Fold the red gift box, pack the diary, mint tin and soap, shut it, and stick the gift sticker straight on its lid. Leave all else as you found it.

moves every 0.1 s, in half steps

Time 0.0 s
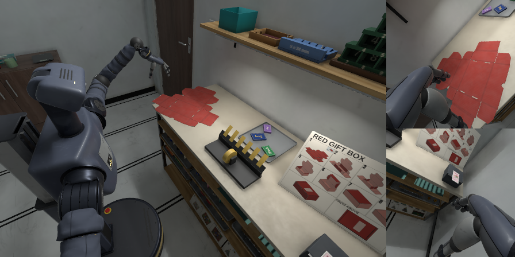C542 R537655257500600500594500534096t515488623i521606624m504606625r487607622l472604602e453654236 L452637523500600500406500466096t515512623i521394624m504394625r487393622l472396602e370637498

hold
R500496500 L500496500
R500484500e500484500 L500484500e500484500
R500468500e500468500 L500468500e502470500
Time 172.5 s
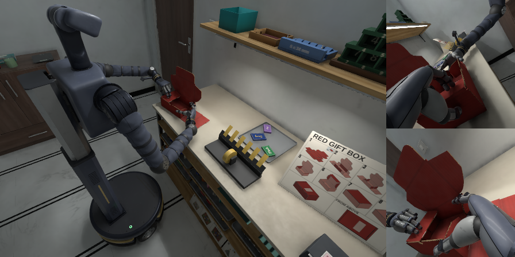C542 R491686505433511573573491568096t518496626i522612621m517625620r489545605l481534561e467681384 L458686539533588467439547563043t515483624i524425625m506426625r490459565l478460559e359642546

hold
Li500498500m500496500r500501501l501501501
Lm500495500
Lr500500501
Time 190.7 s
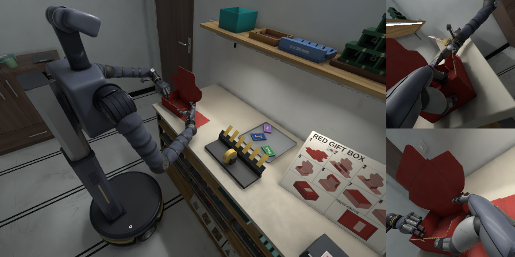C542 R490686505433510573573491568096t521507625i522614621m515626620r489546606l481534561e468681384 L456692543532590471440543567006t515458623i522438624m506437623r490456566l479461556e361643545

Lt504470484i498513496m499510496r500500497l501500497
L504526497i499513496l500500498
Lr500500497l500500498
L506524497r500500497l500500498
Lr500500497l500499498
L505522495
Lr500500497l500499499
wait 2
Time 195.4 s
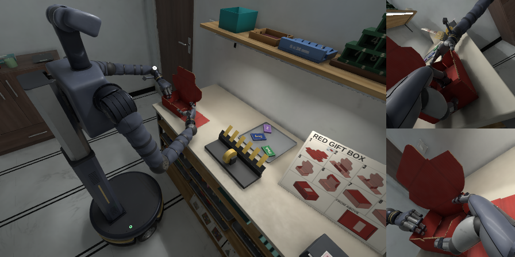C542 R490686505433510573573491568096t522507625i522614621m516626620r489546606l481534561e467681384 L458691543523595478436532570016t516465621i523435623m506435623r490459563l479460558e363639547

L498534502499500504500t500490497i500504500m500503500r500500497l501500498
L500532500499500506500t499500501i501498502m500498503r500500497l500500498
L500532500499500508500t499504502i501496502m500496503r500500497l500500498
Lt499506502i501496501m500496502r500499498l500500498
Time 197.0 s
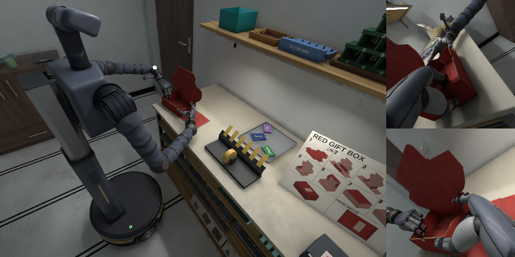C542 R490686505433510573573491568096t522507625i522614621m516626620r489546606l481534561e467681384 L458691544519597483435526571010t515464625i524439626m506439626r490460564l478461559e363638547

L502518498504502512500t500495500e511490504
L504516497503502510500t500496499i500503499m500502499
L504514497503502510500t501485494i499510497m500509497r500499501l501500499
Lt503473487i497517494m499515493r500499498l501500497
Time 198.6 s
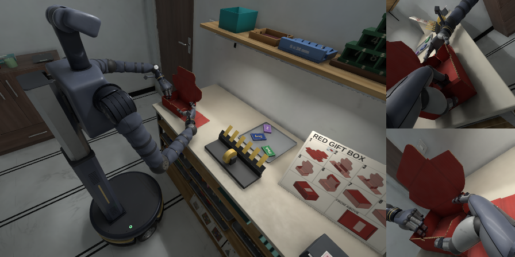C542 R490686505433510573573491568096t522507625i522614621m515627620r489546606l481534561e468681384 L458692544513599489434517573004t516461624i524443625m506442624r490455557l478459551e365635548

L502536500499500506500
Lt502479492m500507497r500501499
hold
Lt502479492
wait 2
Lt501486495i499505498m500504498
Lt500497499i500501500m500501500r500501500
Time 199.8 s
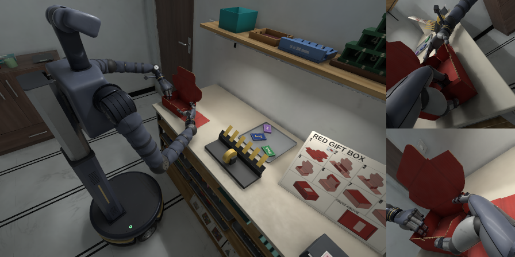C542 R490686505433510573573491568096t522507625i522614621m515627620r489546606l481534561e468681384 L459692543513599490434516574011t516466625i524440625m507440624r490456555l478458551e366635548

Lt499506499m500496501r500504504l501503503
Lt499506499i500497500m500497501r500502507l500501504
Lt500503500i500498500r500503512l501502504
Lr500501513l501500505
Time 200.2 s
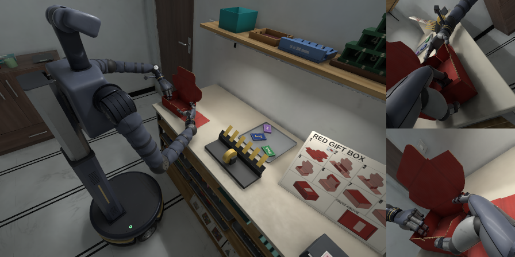C542 R490686505433510573573491568096t522507625i522614621m515627620r489546606l481534561e468681384 L459692544514599491434516573022t515472624i524436625m507436625r490459557l478460554e365635548

Lt500499501r499501513
Lr499500511l500500503
L500540498r499498512
L500542498m500499501r500498510l500500502
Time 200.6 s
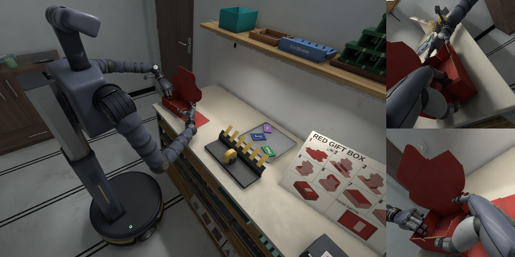C542 R490686505433510573573491568096t521508625i522614621m515627620r489546606l481534561e468681384 L458691544515598490434517573022t515472625i524435625m507435625r490461564l478461559e365635548

L501544496r500498510
L501546496r500497510
hold
R507516503 L503548495
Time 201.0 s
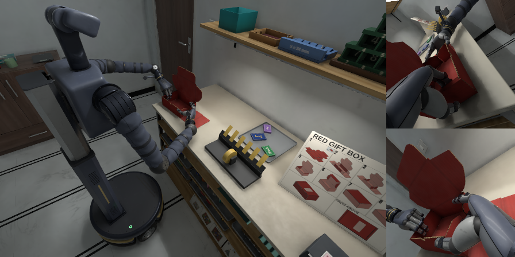C542 R490686505433510573573491568096t521508625i522614621m515627620r489546606l481534561e468681384 L458691544516598490434518573022t515471625i524435625m507434626r490461565l478461560e364635548

hold
hold
Rt500496500m496499501
Rt498487499m500500501
Rt497480498m500499500 Lr499497510
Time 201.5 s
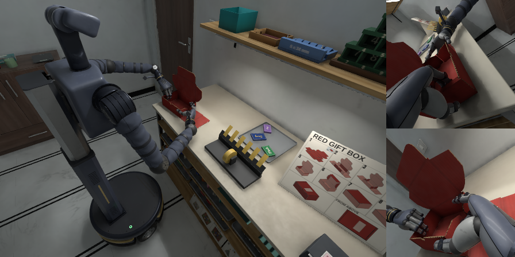C542 R490686505433510573573492568096t520500625i522614621m518628619r489546606l481534561e468681384 L458691544516598490434518573022t515471625i524435625m507434626r490461565l478461560e364635548

Rt497481497m498499501
R505514505t498482495
Rt498486495m496499501 Lr500496510
L503548493
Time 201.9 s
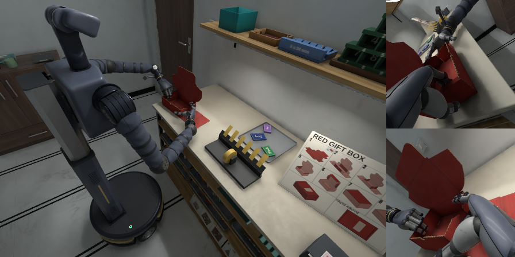C542 R490687505433510573573493568096t517478619i522614621m519628619r489546606l481534561e468681384 L458691544516598491434518573022t515471625i524435625m507434626r490461565l478461560e364635548

hold
Rt500498499 Lr500496509
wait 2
R507510505 L505544495t500497499i500499500m500501499r499499503
L503540495t501489497i500503499m500505498r499499500l500500499
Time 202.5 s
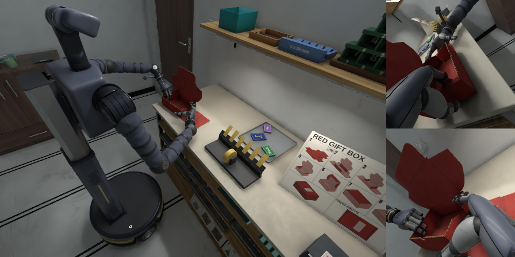C542 R490687505433510573573493568096t517475618i522614621m519628619r489546606l481534561e468681384 L458692544516598490434518573021t515471625i524435625m507435625r491460565l478461560e364635548

L503536495t502479493i499508498m499510496r499499498l501500497
R505508503 L501530496t503471488i498514496m499514494r500499498
L500524498t503474488i498513496m499512495r500499498l501499497
R503506504 L500520498t502480492i499506498m500507497r500499498
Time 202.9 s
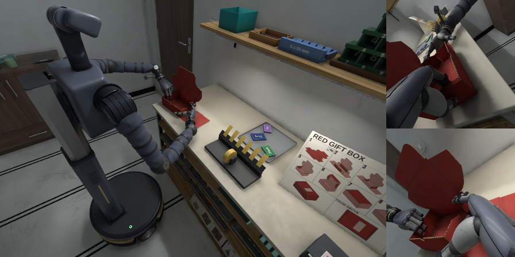C542 R491687505433510573573493568096t517475618i522614621m519628619r489546606l481534561e468681384 L459692544514599490434516573004t516462622i523442623m506442623r490457560l479460557e365635549

L500518498t502484494i500503499m500505498r500499498l500500498
L500514498t501488496i500501500m500503500r500500498l500500498
R502504502 L500512498t501492497i500499500m500501500r500500498l500500498
L500510498t501496499i500498501m500499501l500499498
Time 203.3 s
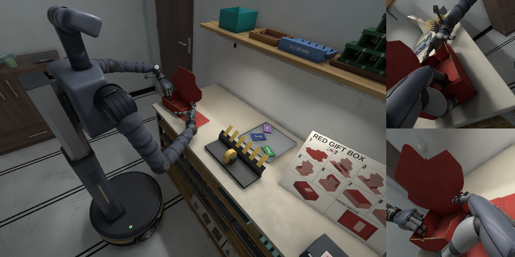C542 R491686505433510573573493568096t517475618i522614621m519627619r489546606l481534561e468681383 L459692544511599490434515574006t515462623i523442623m506442623r490456558l478460554e366634549

Lt501498500i500497501m500498501l500499498
Lt501500500i501497501m500498501r500502499
Lt500501500i501497501r500502501
Lt500501501m500499500r500502502l501501501
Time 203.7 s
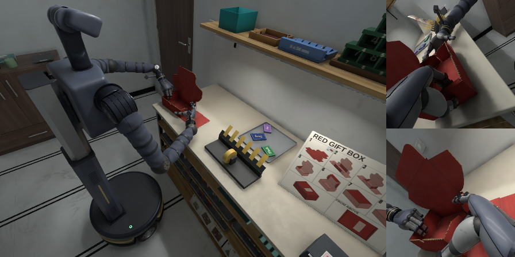C542 R491686505433510573573493568096t517475618i522614621m519627619r489546606l481534561e469681383 L459692544511599489434515574012t515465623i524438625m506439625r490457557l478459552e366634549

Lr500502503l501501502
Lt501497499m500502499
Lt500498499m500501500
Rt501513506 Li500501500m500502500
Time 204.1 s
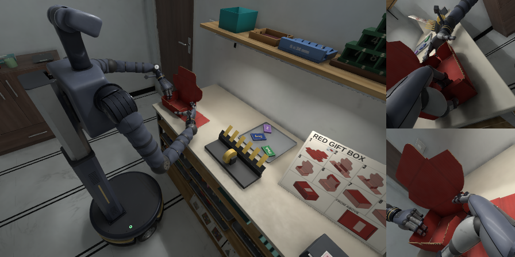C542 R491686505433510573573493568096t517476618i522614621m519627619r489546606l481534561e469681383 L459691544511599489434515573012t516465624i524437625m506438625r490459559l479460554e366634549

Rt502517507 Lt500498500m500503500r500500502l500500501
Lt500497499i500502499m500503499
Lt500497500r500500501
Rt500503501 Lt500499500r500500501
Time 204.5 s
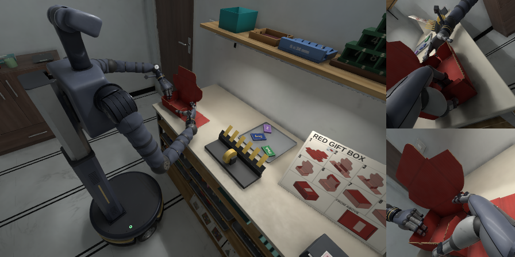C542 R491686505433510573573493568096t519492624i522614621m519628619r489546606l481534561e469681383 L459691544511599489434516573010t515464624i524439624m506439625r490458559l478460555e366635549

Rt499503500 Li500499501m500501500r500500502
Rt497504499 Lt500501500r500501503l501500501
Rt497505499
Rt499499499 Lr500501504l501500502
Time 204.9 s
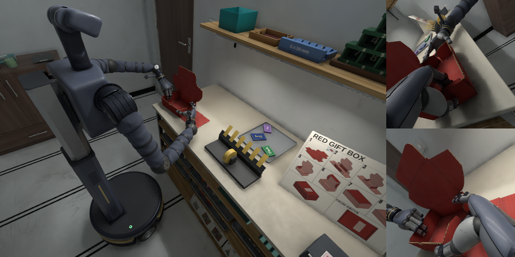C542 R491686505433510573573493568096t516496624i522614621m519628619r489546606l481534561e469681383 L459691544511599489434516573012t515465624i524437625m506439626r490459560l479460556e366635549

Rt501496500 Lm500501500
hold
Rt502498501 Lt500503501i500501500m500500499r500500503l500500502
Lm500500499r500500504
R500506502t502507501
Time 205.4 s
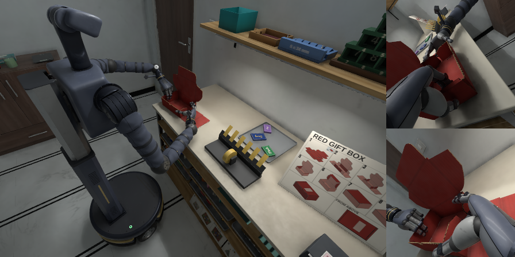C542 R491686505433510573573493568096t518491624i522614621m519628619r489546606l481534561e469681383 L459691544512599489434516573014t515467625i524438626m506438625r490460562l479460558e365635549

Rt502507500 Lt500501500r500500505l500500501
Rt501506500 Lr500500506
Rt500508499 Lr500500506
Rt498507499 Lr500499506l501501501
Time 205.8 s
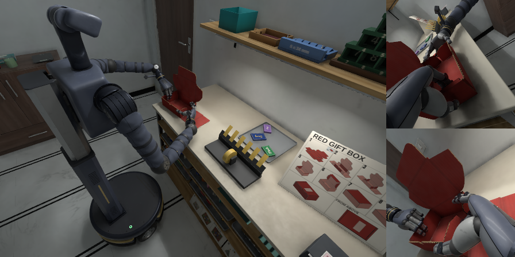C542 R491686505433511573573493568096t519500624i522614621m519628619r489546606l481534561e468681383 L458691544512599489434516573016t515468625i524438626m506437625r490461565l478460559e365635549

Rt497503499 L500514498r499498506
Rt495500499 Lr499498506
Rt494497500 Li500502499m500502500
Rt495495501
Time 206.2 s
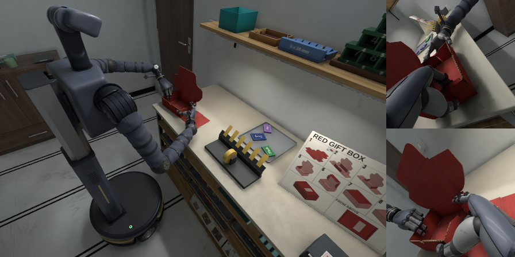C542 R491686505433510573573493568096t514499623i522614621m519628619r489546606l481534561e468681383 L458691544512599489434516573016t515468625i524437626m507437626r490460567l479461560e365634549

Rt499499501
Li499502499
Lm499502499
hold
Lt500494500i500499500m500502499r500500501
L500514500496502503500m500501500r501500500
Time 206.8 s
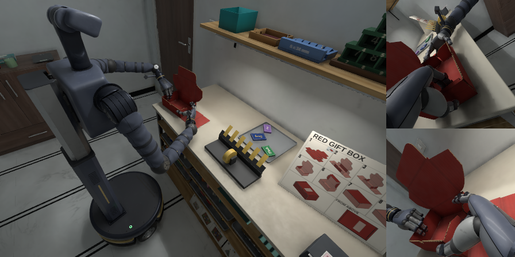C542 R491686505433510573573493568096t514499624i522614621m519628619r489546606l481534561e469681383 L458691544512599489434516573015t515468625i523438625m506438626r490460567l479461560e365634549

L500512500496500501500t500494500
Rt502501500 Lt500495500
Rt504502500 L500510500t501488496i499505499m500507497r500500499l500500499
Rt505503500 Lt503475489i498511497m500513494r499500497l500500498
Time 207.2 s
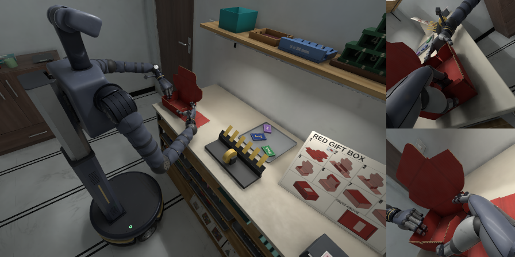C542 R491686505433510573573493568096t515499624i522614621m519628619r489546606l481534561e469681383 L458691544513598488434518573010t515463625i523437625m506438626r491460566l479461560e365635548

Rt505503500 Lt505465481i498516494m499518491l501500497
Rt505503500 L500506500m499514493r500500497
Rt504504500 Lt504466482i498513495m499515493r500500497l501499497
Rt503505500 Li498513495
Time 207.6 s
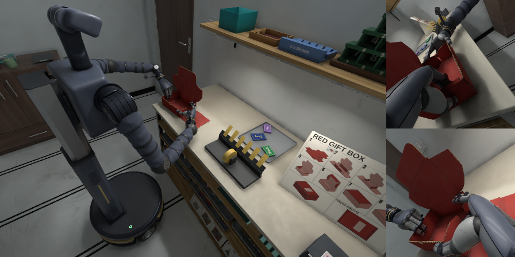C542 R491686505433511573573493568096t520499624i522614621m519628619r489546606l481534561e468681383 L458691544512599488434517573004t515460624i523442624m506442624r490459562l479461556e365635548

Lr500500497l500500498
Lm499516492l500500498
hold
Lr500499497l500499498
L502508498t503471485i498511496m499514493l500499498
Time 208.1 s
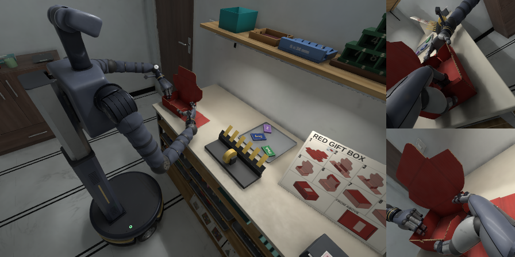C542 R491686505433511573573493568096t521503624i522614621m519628619r489546606l481534561e468681383 L458691544512599488434517573004t515460624i523441624m506441625r490458559l479460553e365635548

L502512498t503474487i498510496m499512494
L502516498t503476489i499508497m500511495r500499498l500499499
L502520498t502477490m500510496l500499499
L502524500501500504500t502478491i499507498m500509496
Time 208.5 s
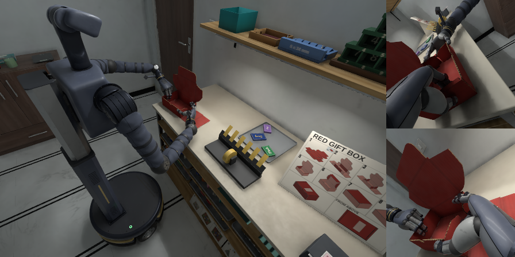C542 R491686505433511573573493568096t521503624i522614621m519628619r489546606l481534561e468681383 L458691544513598488434517573004t515461624i523442624m506442624r490456557l478459551e365635548

L500528498t502479491i499506498
Rt499494501 L500532498501500504500
Rt497494501 L500534500t502480492
Rt497495501 L500536498m500508497
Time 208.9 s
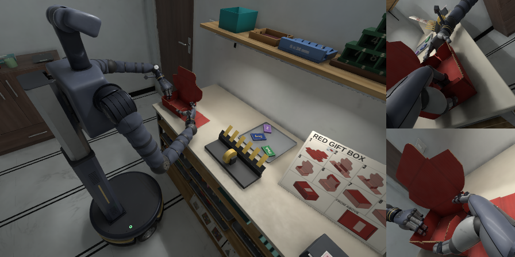C542 R490686505433510573573493568096t520498625i522614621m518628619r489546606l481534561e468681383 L459692544512599489434516573004t515461624i523441624m506442624r490456556l478459551e366635548

Rt499498500 L500536498499500506500
Rt501500500
Rt501501500
Lt502481492
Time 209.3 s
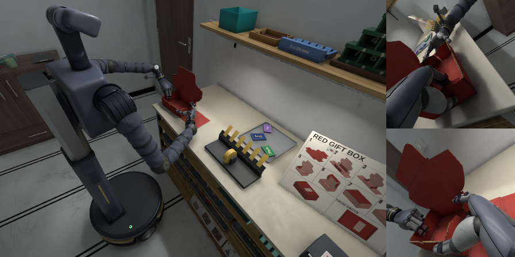C542 R490686505433510573573493568096t519497625i522614621m518628619r489546606l481534561e469681383 L459692544512599490434515573004t516461624i523441624m507442624r490456556l478459551e366635548

Rt501501500
hold
hold
hold
Rt499500499 L500538498
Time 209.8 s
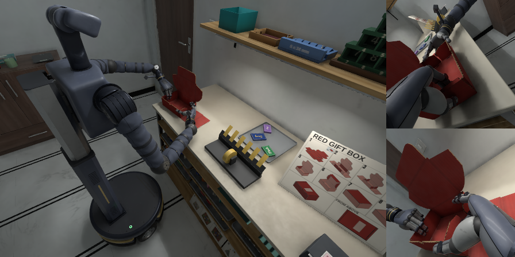C542 R490686505433510573573493568096t520498625i522614621m518628619r489546606l481534561e469681383 L459692544512599490434515574004t516461624i523442624m507442624r490456556l478459551e366635548

Rt498498499 L502538498
Rt499500499 L502540498e509508495
L502542498e507508495
Rt501501500 L502544498
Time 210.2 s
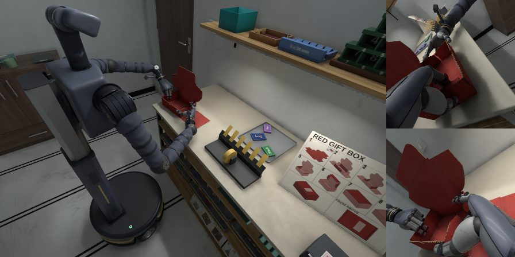C542 R490686505433510573573493568096t519498624i522614621m518628619r489546606l481534561e468681384 L459692544512599491434515574004t516462624i523442624m507442624r490456556l478459551e366634548

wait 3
L500544498
hold
hold
Lt501490497i500503500m499504499
L501544496t499500500i500501500m500501500
Lt500501500i500498500m500499500
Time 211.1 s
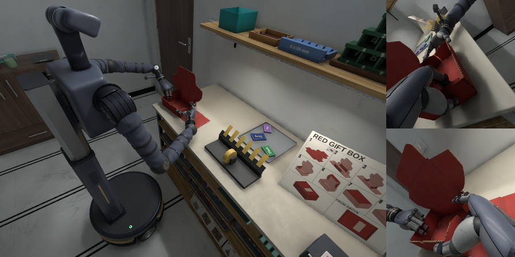C542 R490686504433510573573493568096t520498624i522614621m518628619r489546606l481534561e469681383 L459692543513599491434516574007t516465625i523443624m506443624r490456555l478459551e366635548

L500544498t500501500i500496500m501496500r500500501
Lt500501499i500495500m500495500
Lt500507499i500491500m500491500r500502503l500501501
Lt500512499i500490501m500490501r500502507l501503503
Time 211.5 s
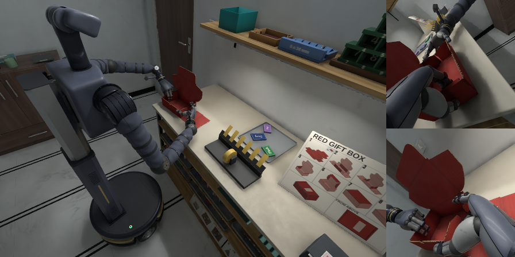C542 R490686504433510573573493568096t520498624i522614621m518628619r489546606l481534561e469681383 L460693543514599491434516574020t516470624i523435624m507435624r490457553l478459551e366635548

Lt499512499i500493501m500492501r499502512l501502505
Lt499506500r499502514
Lt500501500i500499500
Lt500499501m500499500r500500511l500499503
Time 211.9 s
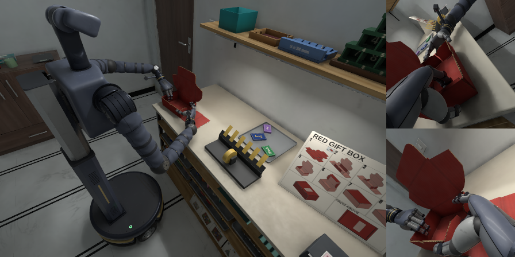C542 R490686505433510573573493568096t520498624i522614621m518628619r489546606l481534561e469681383 L459692544514599491434516573034t515479624i523430625m507429625r490461560l478461556e366635548

Lr500499511l500500504
Lr500499511l500500502
L499544496r500499512l501500501
R505508505 L501544494r500498513l501500501
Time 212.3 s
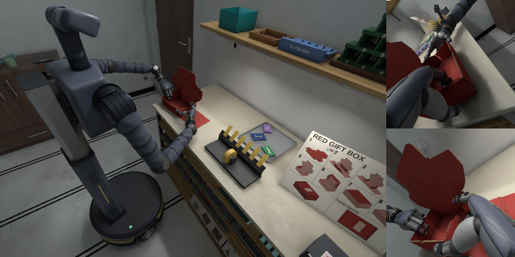C542 R490686505433510573573493568096t520498624i522614621m518628619r489546606l481534561e469681383 L459692544515598491434517573034t515478625i523429625m507429625r490462563l478461559e365635548

Lr500497513
L505544493r499496512
R507508503 Lr499495512
Lr499494512
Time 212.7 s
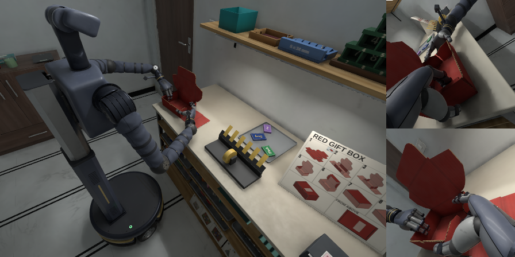C542 R490686505433511573573493568096t520498624i522614621m517628619r489546606l481534561e469681383 L459692544516598491433517572034t515478625i523429625m507429625r490462564l479461560e365635548

hold
Lr499493512
L505540491
L503530491r499494512
L503520493r499495512
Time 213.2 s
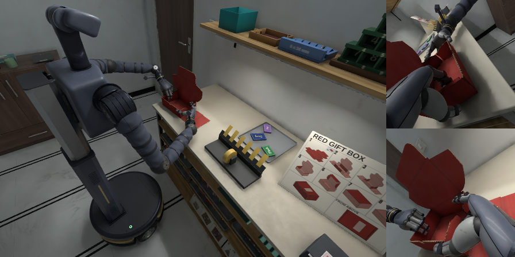C542 R490686505433510573573494568096t520498624i522614621m518628619r489546606l481534561e469681383 L459692544514598490433517572034t515478625i523429625m507429625r490459567l479461560e365635548

R505508503 L501510494
L501500494r499498509
L501492496497502507500
L501490496r499500504
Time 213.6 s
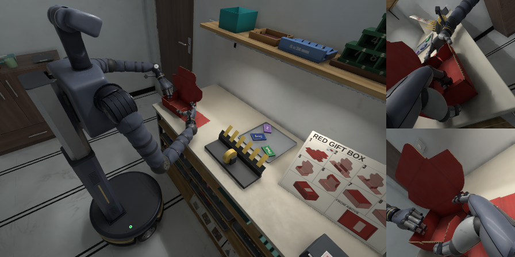C542 R491686505433510573573493568096t520498624i522614621m519627619r489546606l481534561e469681383 L459690544511599489433516573034t515478625i523429625m507429625r489457576l479461560e365634549

Rt499501501 L502494498r500500501
Lr501504496
R500506502 Lr501503491
Lr501504494
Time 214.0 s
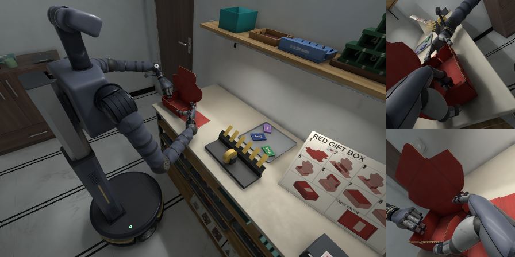C542 R491686505433510573573493568096t519498625i522614621m519627619r489546606l481534561e468681383 L459689543510599489433515573034t515478625i523429625m507429625r490460572l479461560e365633549

R499504504t499500500 Lt500494500i500503500m500505500r500500494
R495504507t498498500 L502504500
R493506509 L502506500t500494500i500504500m500505500
R491506509t498497500 L500508502t500495500i500504500m500505500
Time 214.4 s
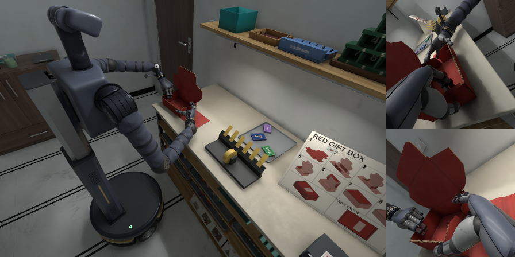C542 R490686506433510573573494568096t517496625i522614621m519627619r489546606l481534561e468681384 L459690543510599489433515573025t515473625i523432625m507434625r490460566l479461560e366634549

R493500507t499497499 L500506502t500495500m500505500
R492488503t499497499 L500506500t500495500i500504500m500505500
R495478497t501500500r500499499 L500506500t500495500i500504501m500505500
R499472492t503505501 Lt500495500i500504500m500505500
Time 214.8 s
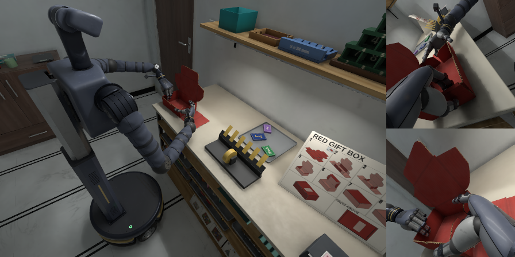C542 R489683506433510573573495568096t517493624i522614621m515627620r489545605l481534561e470680383 L459691544510599489433515573012t515466625i523438626m507441625r490460566l479461560e366634549

R503474491 Lt500500499i500505500m500505500
R501486496 Li500506500m500505500
Rt501502500r500501501 Lm500500499
L500502500i500506500
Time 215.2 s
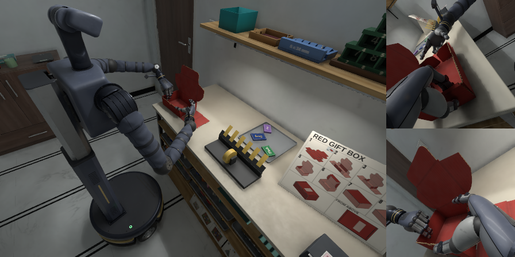C542 R489681505433510573573495568096t519498625i522614621m515627620r489545605l481534561e472679381 L459691544510599489433515573009t515468624i523443626m507444626r490460566l479461560e366634549

Rr500500501 Lt500500501i500506500
Lt500494499i500504499m499504499
Lt502480493i498509495m499511496r500500497l500500498
L498500498t504467485i496514492m499516493
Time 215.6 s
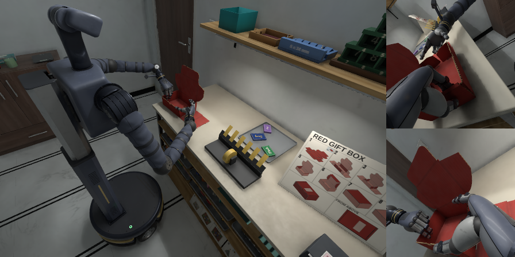C542 R489681505433510573573495568096t520499625i522614621m515627620r489545606l481534561e472679381 L459691543510599489433515573006t515466624i524446626m506445624r490460565l479461559e366634549

Lt504466483i496516492m499515492r500500497l501500497
Rr500500501 Lt504467484i496517492m497516492r500500497
Lm497516491r500500497l501499497
Rr500501501 Lm499517491r500500497
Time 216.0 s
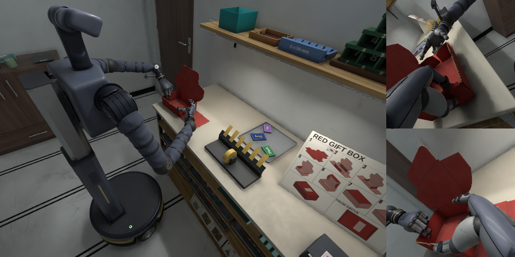C542 R489681505433510573573495568096t520499625i522614621m515627620r489545606l481534561e472679381 L458691543510599489433515573004t515464624i522446625m508446624r490460561l479460555e365634549

R503496495t495502500i502484505m491475506r501494486l498505499 Lr500500497l500500498
R524474474500500498500t495510500i502476505m491467506r501495460 L500500500498500498500l500500498
R546454453501498492500i501479503m494473503r501497463e539472460 Lr500499497l500500498
R555456449500490474500t499509499i500487500m499488500 L500500500498500498500
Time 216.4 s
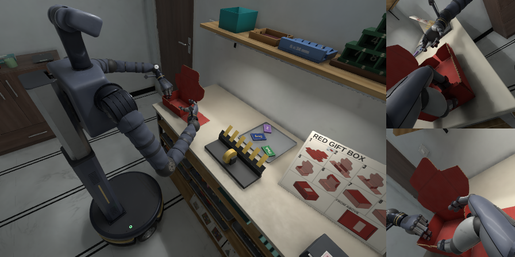C542 R495675499432514572572491569071t515507625i524591625m506596625r490540568l479539560e476676376 L458691543511599488434517573003t514464623i522446625m505446625r490459558l479460553e365634549

R550472458499484454500t500512500i500488500m500488500 L500500500498500498500l500499498
R544486471498482444500t500513500i500487500m500488500 L498502502498500498500
R537496478497480442500t500509500i500488500m500488500 L497502505497500496500r499499499
R534498481498480444500i500495500m500488500
